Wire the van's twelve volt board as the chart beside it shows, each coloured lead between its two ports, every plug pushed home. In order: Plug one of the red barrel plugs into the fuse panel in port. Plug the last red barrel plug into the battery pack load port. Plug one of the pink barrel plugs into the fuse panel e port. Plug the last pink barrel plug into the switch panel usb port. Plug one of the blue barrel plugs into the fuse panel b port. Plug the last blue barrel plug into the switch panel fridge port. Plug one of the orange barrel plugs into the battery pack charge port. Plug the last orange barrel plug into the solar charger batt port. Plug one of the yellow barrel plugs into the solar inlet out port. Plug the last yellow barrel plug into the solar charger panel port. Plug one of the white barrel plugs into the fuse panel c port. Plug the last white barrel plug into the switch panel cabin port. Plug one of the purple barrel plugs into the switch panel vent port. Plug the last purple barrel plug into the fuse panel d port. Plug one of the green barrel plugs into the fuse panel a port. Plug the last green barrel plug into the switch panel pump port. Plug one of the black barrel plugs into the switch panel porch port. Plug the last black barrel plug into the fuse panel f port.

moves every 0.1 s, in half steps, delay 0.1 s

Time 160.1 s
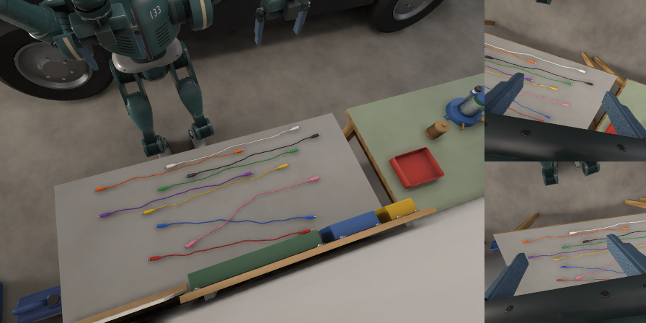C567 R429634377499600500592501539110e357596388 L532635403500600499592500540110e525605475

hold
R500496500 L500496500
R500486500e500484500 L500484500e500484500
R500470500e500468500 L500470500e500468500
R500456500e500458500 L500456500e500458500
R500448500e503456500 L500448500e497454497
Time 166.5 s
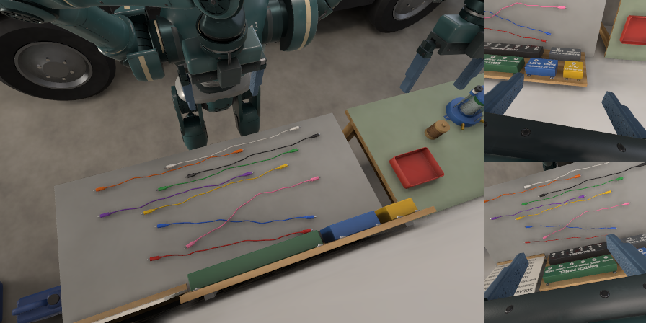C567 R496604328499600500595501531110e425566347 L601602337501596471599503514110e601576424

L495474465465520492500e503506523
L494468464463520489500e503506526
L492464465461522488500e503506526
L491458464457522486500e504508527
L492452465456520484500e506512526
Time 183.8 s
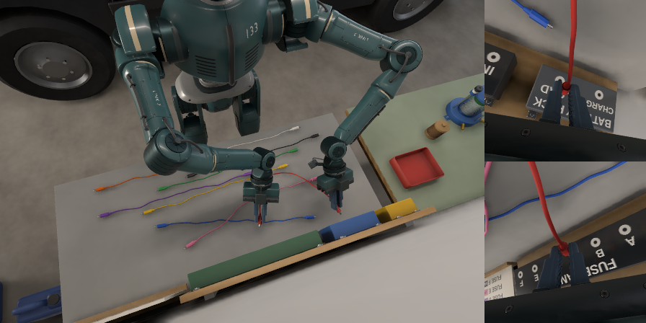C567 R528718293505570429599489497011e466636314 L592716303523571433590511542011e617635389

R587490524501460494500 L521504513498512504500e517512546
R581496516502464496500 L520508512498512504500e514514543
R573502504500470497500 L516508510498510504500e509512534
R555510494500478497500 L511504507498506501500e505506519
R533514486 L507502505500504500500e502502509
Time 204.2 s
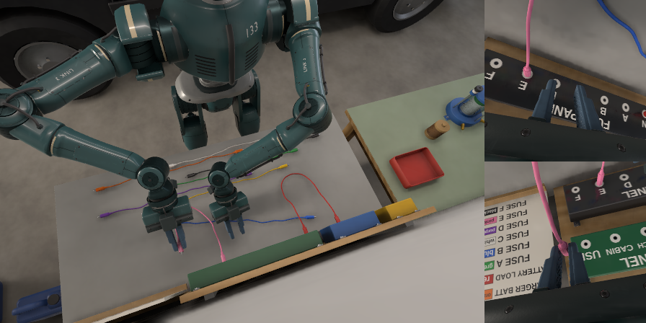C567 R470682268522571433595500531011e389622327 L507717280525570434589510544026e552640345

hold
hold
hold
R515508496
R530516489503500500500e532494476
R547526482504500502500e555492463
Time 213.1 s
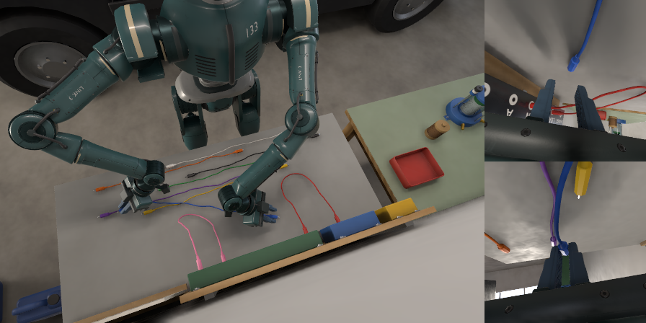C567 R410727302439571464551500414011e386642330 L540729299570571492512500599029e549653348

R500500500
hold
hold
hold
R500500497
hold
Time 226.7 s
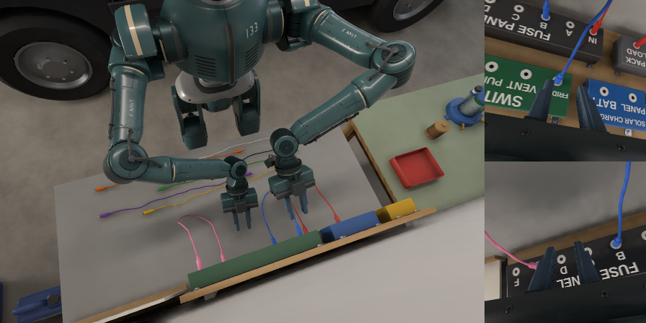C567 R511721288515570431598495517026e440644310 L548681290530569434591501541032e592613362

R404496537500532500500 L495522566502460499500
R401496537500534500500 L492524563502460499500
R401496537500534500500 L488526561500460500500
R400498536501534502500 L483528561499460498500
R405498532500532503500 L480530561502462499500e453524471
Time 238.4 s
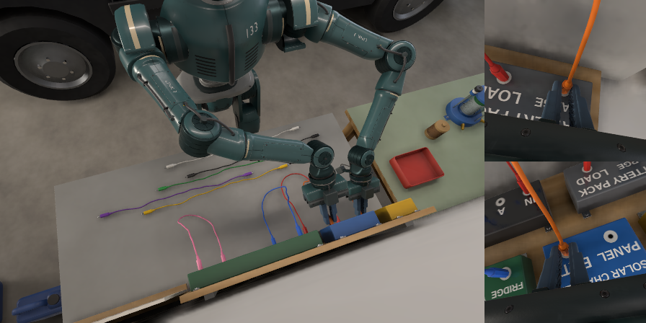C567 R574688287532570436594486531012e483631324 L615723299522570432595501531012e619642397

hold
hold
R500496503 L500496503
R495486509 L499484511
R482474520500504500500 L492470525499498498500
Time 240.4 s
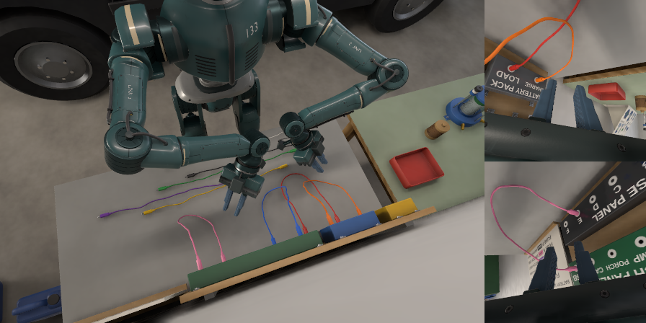C567 R502690293474570434590492457025e449624310 L580706335563571468547498588026e611644381

R391538509503538503500 L439518530500464500500e435508427
R393542515503538503500 L441518525500464500500e433504434
R395546517503538503500 L441522523500464500500e432500439
R396548518503536503500 L443522519497464500500e433498446
R397550520503536503500 L447524515497462500500e438500455
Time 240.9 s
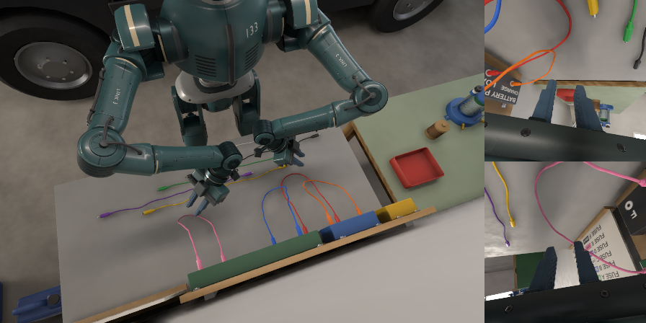C567 R473701296452571448570495429025e434627309 L563711343570570490515499599026e594646363

R400550523503536503500 L449524511498462501500e442504464
R404550525504536502500 L451526509498464501500e446510472
R405552526504536502500 L454528510500466500500e450512477
R411556524504532502500 L462534508500468500500e456510481
R425562515501524502500 L477546506498474501500e466506487
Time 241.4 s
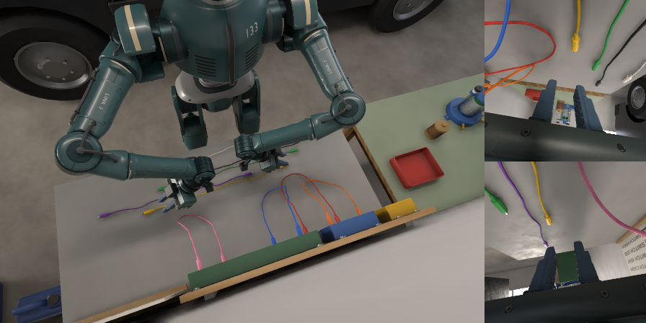C567 R444716303436571471540499409025e418635312 L549718346570570515479500598026e579647353

R444560507500516500500e466538515 L494550505498484501500e475504492
R466550502500508500500 L507544505498492501500e486504496
R482534500 L508530504e497504500
L505516503
hold
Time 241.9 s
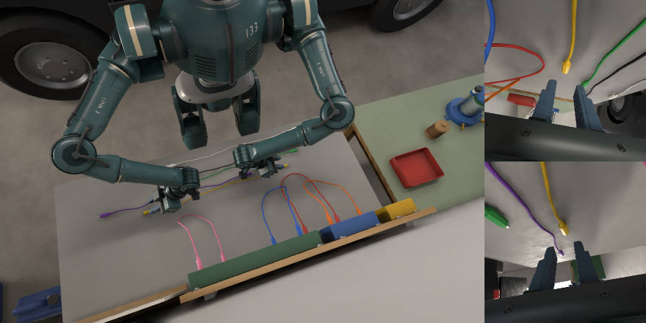C567 R433728305433571478531500405025e411643315 L548729348567571522469500595026e573649351

R500500500
hold
R499506498 L502504499500498500500
R492516496500498500500 L510514500500496500500
R485528494500494500500 L517528502500494500500
R478540492500494500500 L521540503500494500500
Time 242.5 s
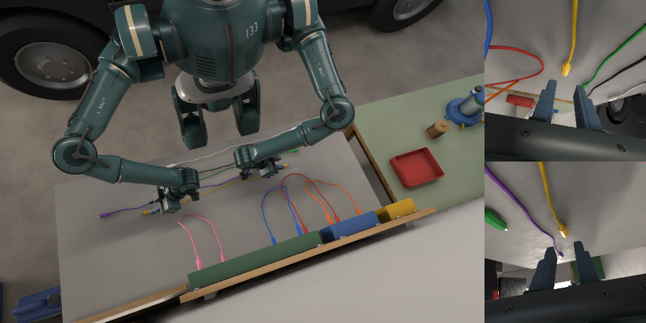C567 R433730304433571477532500405025e411644315 L549730348567571523468500595026e573650352

R481542492500496500500 L521540506500494500500
R485532494 L517532504
R492518496 L510520502
hold
hold
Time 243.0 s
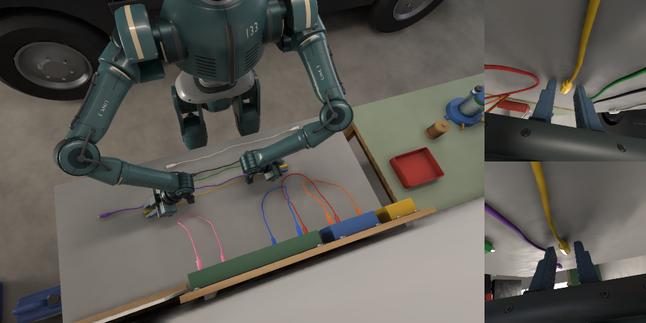C567 R428738303434570475535500406025e410648316 L553739349566571525464500593026e575655354

hold
R500502500500500500475 L500502500501500502475
hold
hold
L498502504
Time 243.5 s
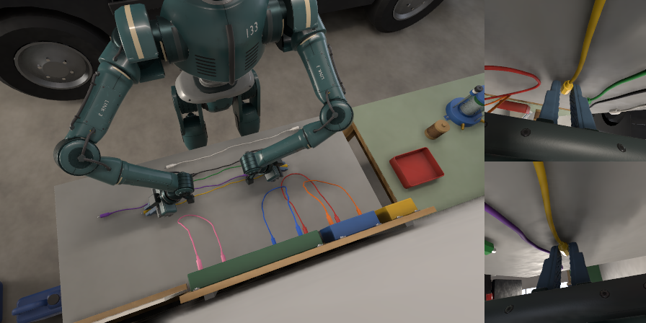C567 R428738303433570475535500406012e410648316 L553739348566571525464500593013e575654354

hold
hold
R503496497 L498498501
R509484498499498498500 L500486500500502500500
R522466498499494498500 L506468495500506500500
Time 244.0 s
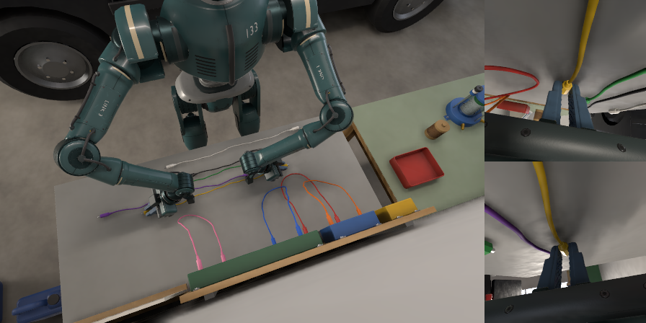C567 R428738303434570475535500406011e410648316 L553739349566571525464500593011e575654354

R542448497496488498500 L522452489500512500500
R565438491493480498500 L544448487500518500500
R585438487492472496500 L565450485500524500500
R597444485492468496500 L574456483502530499500
R602450489491466495500 L576460482502532499500
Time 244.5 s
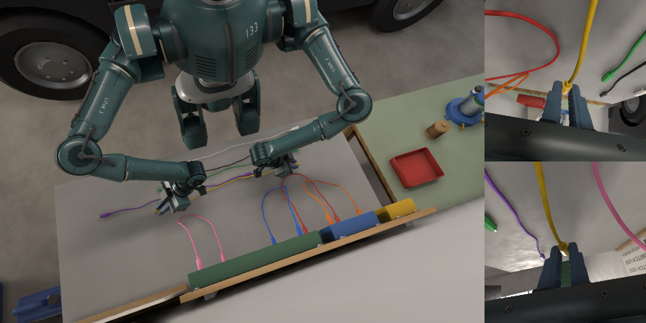C567 R444724300441571461550494414011e414642313 L563726346569571514479500598011e583644355

R606452491489464493500 L569462480500534500500
R607456495491464492500 L562464480500532500500
R610460498491466492500 L553466480500532500500
R611464502492466491500 L548468479500530500500
R610466505492466491500 L542470479500530500500e542468538
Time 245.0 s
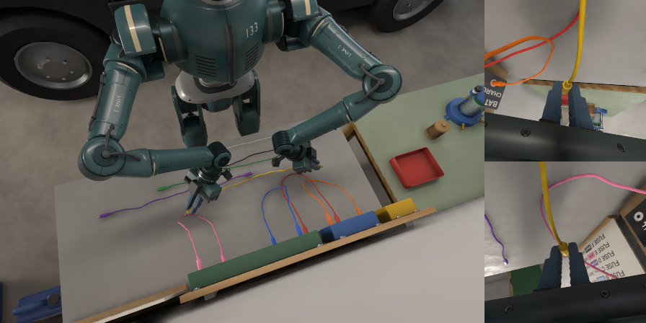C567 R472712299462570439574483434011e430637310 L580717340570571493510501600011e595630362

R613468508494466489500 L538470480500532500500e547486547
R613468511494468489500 L535470479500532500500e549492553
R613468511494468489500 L533470478500532500500e551490559
R613470511494466489500 L533472478501532502500e545492561
R614470513497466490500 L533472478501532502500e546494568
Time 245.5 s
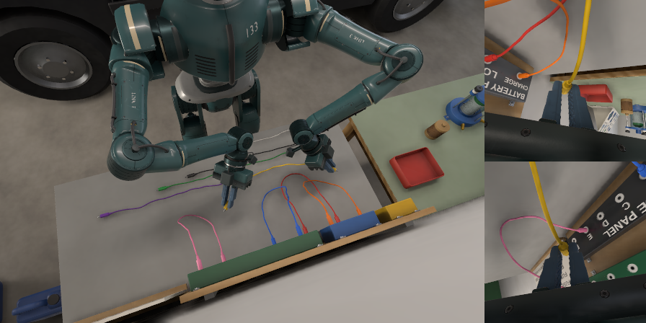C567 R502704301488568428588473460011e447633310 L590709334565571473538500593011e607625374

R614470513497466490500 L535470479498530501500e541498572
R615468511498466488500 L536468478498530501500e541498578
R614468513498466488500 L536468478500532500500e539500582
R614466510497466487500 L538468477500532500500e534506586
R614468510500466487500 L538468477498532501500e527510586
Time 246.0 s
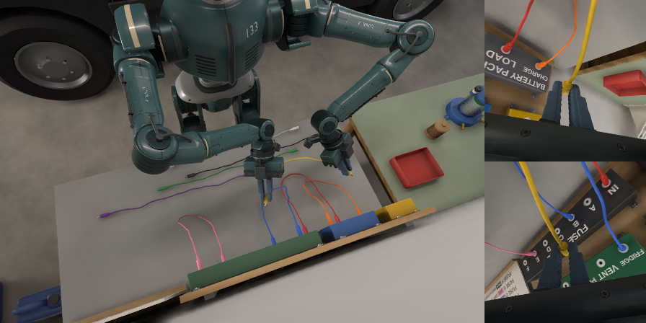C567 R532695304517566427593464489011e460629313 L600700328555571456562500578011e619624394

R613468508500466487500 L538468477498532501500e520512582
R613466508500466487500 L536466478500532500500e517508577
R613468508503466487500 L536468478500530500500e510508562
R609474504503466487500 L533470478500528500500
R594486495502472490500 L529476482500524500500
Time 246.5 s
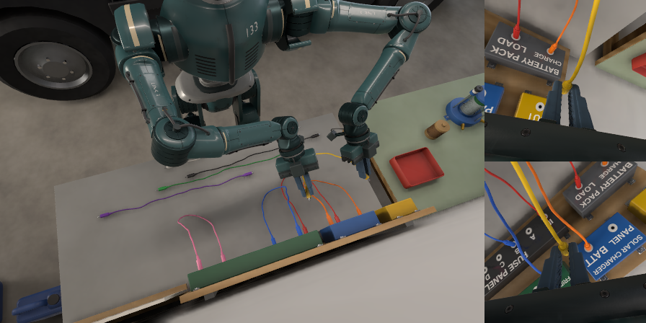C567 R562687307545563437587454516011e470627316 L611691323541571443581500558011e624626414

R572498487502480493500 L521480488499518498500
R546506480501488494500 L512488493499510498500
R522510479500494497500 L505496496500504500500
hold
R500504497
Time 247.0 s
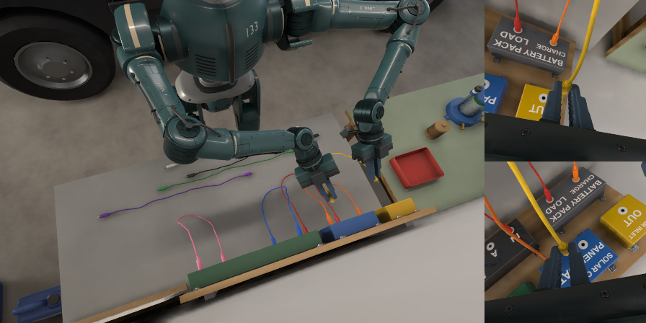C567 R576687303556561444582450527011e476629319 L615688320534571438588500548011e624626420

hold
hold
L500500500
hold
hold
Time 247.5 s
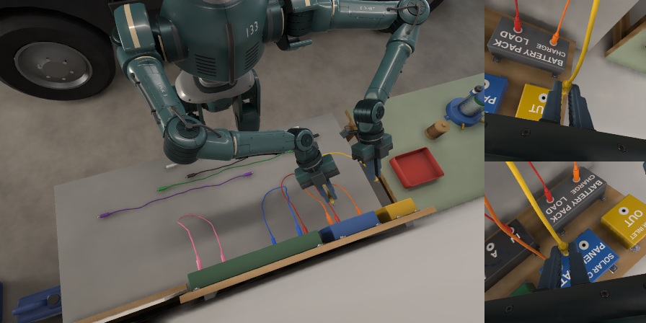C567 R576687303556561444582450527011e476630319 L615688320534571438587500548011e624626420

hold
hold
R516502494
R532502489
R549504481
R553504477
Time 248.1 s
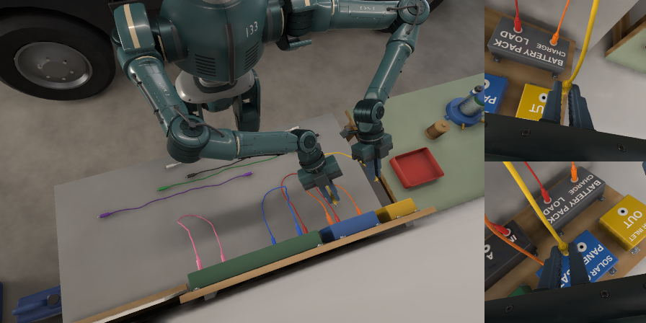C567 R579687302556561444582450527011e478631321 L615688320534571438587500549011e624626420

R542502473499500498500 L500500500500502500500
R526500471
R512500474
R506500479
R507500471
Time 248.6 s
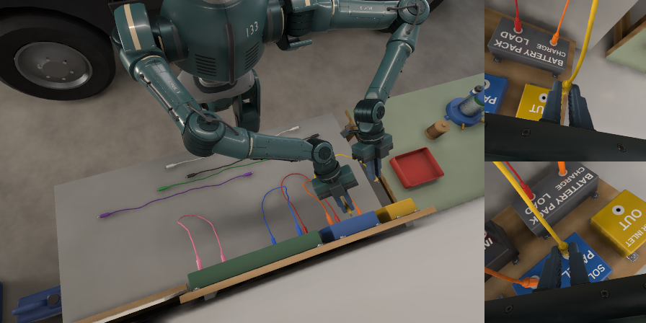C567 R588688295556561444582450527011e485634326 L615688320534571438588500548011e624626420

R505498459497502500500
R504498461
R502498467
R500498484
R499500496497504500500
